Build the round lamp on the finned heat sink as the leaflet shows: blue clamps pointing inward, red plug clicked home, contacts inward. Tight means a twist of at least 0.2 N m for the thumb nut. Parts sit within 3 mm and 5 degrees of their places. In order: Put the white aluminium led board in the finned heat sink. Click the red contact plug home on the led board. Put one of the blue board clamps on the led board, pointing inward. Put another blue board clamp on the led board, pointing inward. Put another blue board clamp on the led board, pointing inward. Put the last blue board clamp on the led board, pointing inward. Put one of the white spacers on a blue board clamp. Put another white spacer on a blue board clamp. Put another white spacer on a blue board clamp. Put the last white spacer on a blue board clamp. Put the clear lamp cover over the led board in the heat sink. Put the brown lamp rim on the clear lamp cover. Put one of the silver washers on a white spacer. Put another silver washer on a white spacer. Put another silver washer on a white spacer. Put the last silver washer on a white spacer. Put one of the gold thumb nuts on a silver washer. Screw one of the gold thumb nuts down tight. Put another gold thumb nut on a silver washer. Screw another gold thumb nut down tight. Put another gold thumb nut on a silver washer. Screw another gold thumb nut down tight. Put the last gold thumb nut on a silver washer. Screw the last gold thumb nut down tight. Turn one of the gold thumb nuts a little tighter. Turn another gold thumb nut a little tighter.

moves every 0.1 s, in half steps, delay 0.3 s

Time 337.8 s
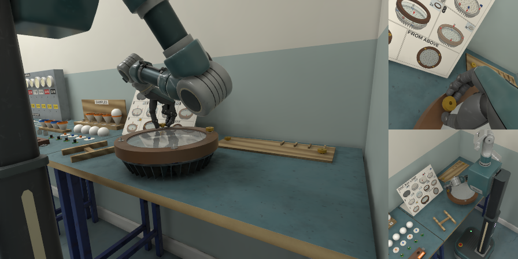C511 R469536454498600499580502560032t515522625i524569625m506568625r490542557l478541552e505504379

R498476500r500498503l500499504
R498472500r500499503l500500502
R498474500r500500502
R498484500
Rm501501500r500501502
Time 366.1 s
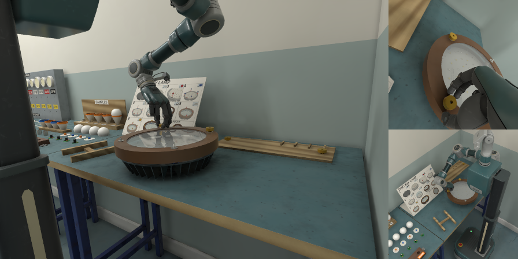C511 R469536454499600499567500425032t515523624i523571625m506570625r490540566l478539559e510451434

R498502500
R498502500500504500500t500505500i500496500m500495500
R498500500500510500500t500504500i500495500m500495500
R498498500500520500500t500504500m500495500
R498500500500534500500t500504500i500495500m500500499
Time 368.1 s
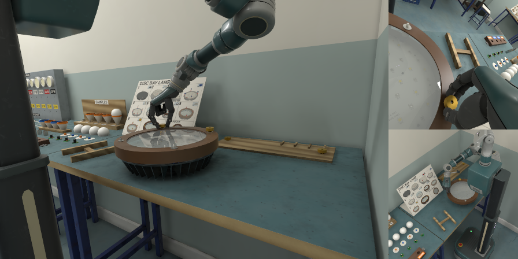C511 R469537454499600499402499520018t515531624i524563625m506564625r490540558l479540553e538460391

R496500500500562500500
R496500500500560500500
R496500498500560500500
R496500500500562498500
R496500500500562498500
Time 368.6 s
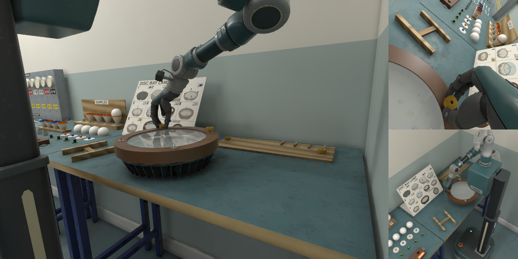C511 R469537454499600499429500570018t516530624i524563625m506563625r490542556l478542551e540462382

R498500500500566500500
R498500500500570500500
R496500500500578498500
R496500500500584498500
R496500502500594498500e435576520
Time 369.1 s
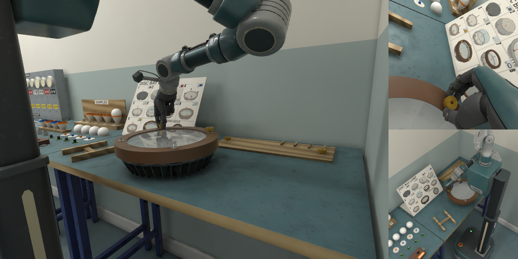C511 R469537454499600499474501597018t515531624i524563625m506563625r490542556l478542551e533477373

R496500502500600498500
R496500502500602498500t501511497r500501500
R496500500500592498500e415560541
R496500500498558498500
hold
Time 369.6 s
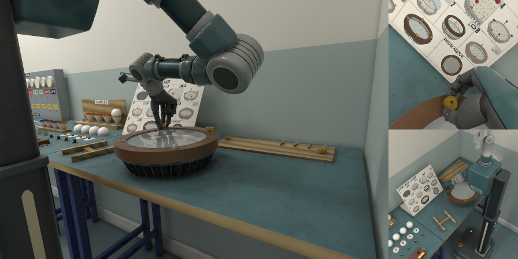C511 R468537454499600500555501584018t515530624i524563625m506563625r490542556l478542551e514498378

hold
hold
R498500500500500500500
hold
hold
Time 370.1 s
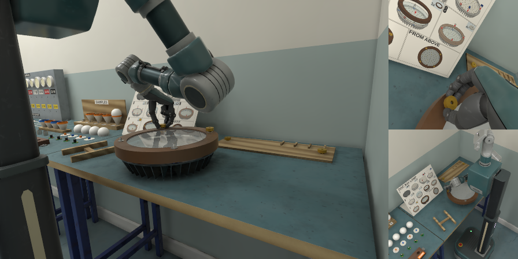C511 R468537454499600500580501560018t515531624i524563625m506563625r490543556l478542551e507502382

R498498500500496500500t501508498i499496499m500496499
R498498500500484500500t500503500i500499500m500499500
R498498500500446500500t500499500i500501500m500501500
R498498500500408500500t500499500i500501500m500501500e591436462
R500498500500388500500t500498500i500502500m500502500
R500500500500384500500t499498500i500503500m500502500
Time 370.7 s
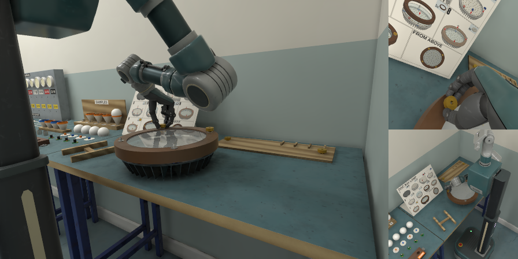C511 R468537454499600499568501573020t515529625i524564625m506564626r490543556l478542551e512499379

R498500500500390502500t499496500i500505500m500505500r500499501l500499501e579406479
R498498500500400502500r500498504
R498498500502410502500t500497500i500503500m500504500r500499503l501498505
R498498500502418502500r500499507l501499504
R498498502500426502500i500501500r500499505l501498504e531424546
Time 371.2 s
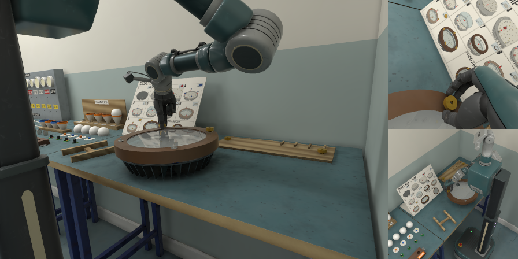C511 R469537454500600498475502597029t515525625i524569625m506569626r490542557l478541552e534477374

R498498502500432502500r500499505l500499504
R498498502500436500500r500500502l500500504
R498500502500438500500r500500502
R498500500500436500500
R498500500500430500500
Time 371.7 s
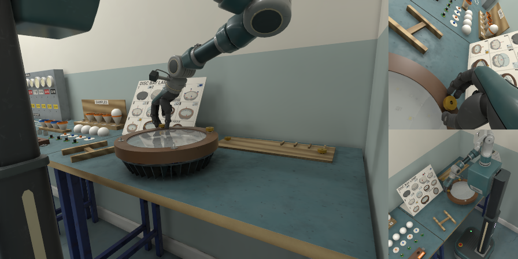C511 R469537454500600499420500560032t515524625i524570625m506570626r490540565l478539558e541459385

R496498500500418500500
R494498500500404500500
R494498500500394500500
R494500500500388500500e452502589
R496500500500384500500
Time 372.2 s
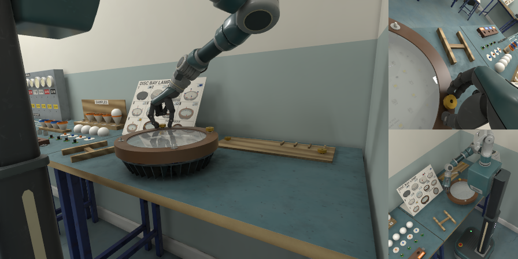C511 R469537454500600500401500483032t515524625i524570625m506570626r490540566l478539560e536458398

R498498500500382500500
R496500500500382498500e439486582
R498500500500384496500
R498498500500384496500e444478565
R498500498500384498500
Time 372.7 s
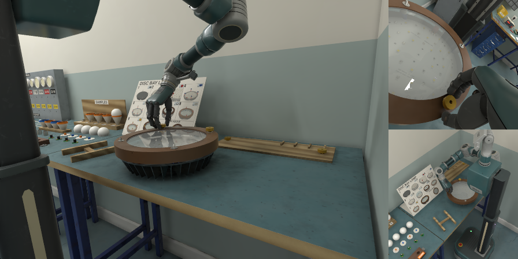C511 R469537454498600500458499409032t515524625i524570625m506570626r490540566l478539560e522457420

R498500498502382498500e457472545
R498500500502390498500
R498498500500432498500
hold
hold
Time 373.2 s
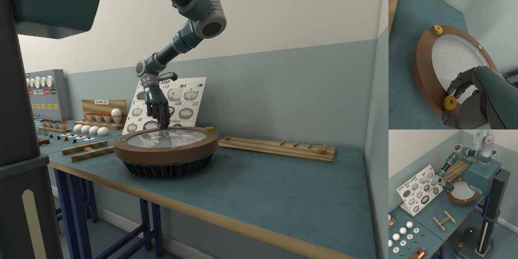C511 R469537454499600499564500423032t515524625i524570625m506570626r490540566l478539560e510451434

R498500500500500500500
hold
hold
R498500498t500504500i500497500m500497500
R498500498t500506500i500495500m500495500
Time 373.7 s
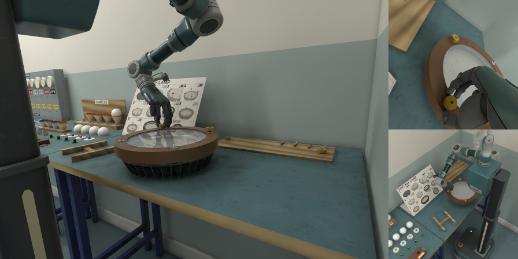C511 R469537454499600499567500426032t515524625i524570625m506570626r490540566l478539560e510450434

Ri500495500m500495500
Rt500505500i500495500m500495500
Rt500505500i500495500m500494500
Rt500505500i499500500m500499500
Rt500504499i499498499m500498499
R496500500t501508497i499496498m500496497r500500498l501500498
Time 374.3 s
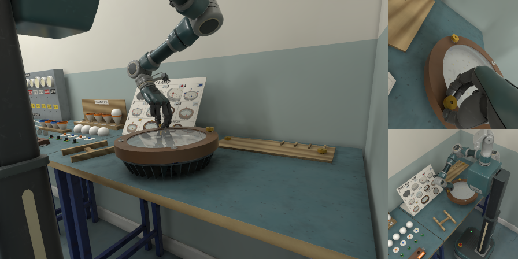C511 R469537454499600499567500425021t515530625i524565626m506565626r490540566l478539560e510450434

Rt501511496i499493498m500493497r500500497
Rl501500497
Rm500494498r500500497
R496498498500504500500r500500497l501500497
R496498498500510500500
R498498498500520500500m500495498r500500497l500500498
R498498500500532500500l500500498
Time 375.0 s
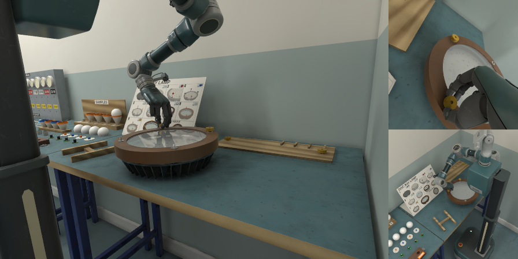C511 R469537454499600499566500425018t515531624i524564625m506564625r490540562l479539557e510450434

R498500500500566500500e515514485
R498502498500598500500r500501498l500501498
R498502498500614500500
R498500498500616500500e550524445
R498500498500616500500r499501498l500501499
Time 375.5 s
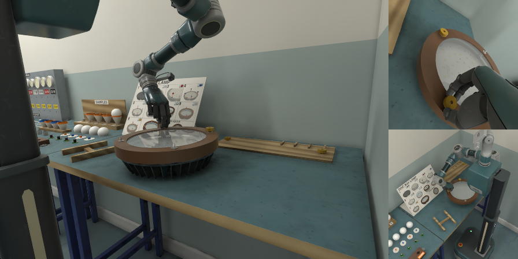C511 R469537454499600499533500406018t515531624i524564625m506564625r490540559l479540553e514454430

R498502498500616500500e557516427
R496502498500616502500
R496500498500616502500t502511497r500502499l500501499e556508411
R496502498500610500500
R496502498500602500500
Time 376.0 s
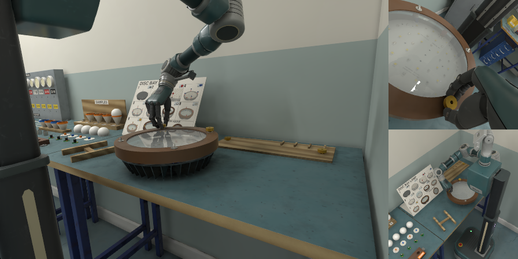C511 R469537454500600499432499427018t514531624i524564625m506563625r490541556l478541552e528459412

R496500498500590500500e534492430
R496500500500578500500
R496502500500570500500
R496502498502564500500
R496500498502560500500
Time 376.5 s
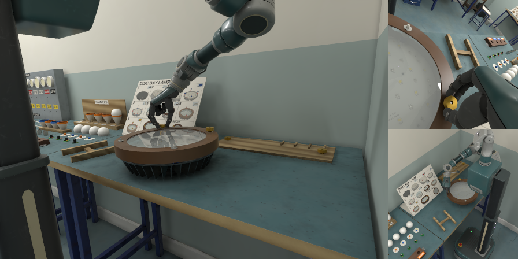C511 R469537454499600499402499519018t514531624i524564625m506563625r490543556l478542551e539458393

R496500500500560500500
R496502500498560500500
R496502498498560500500
R496500500500560500500
R496500500500558498500
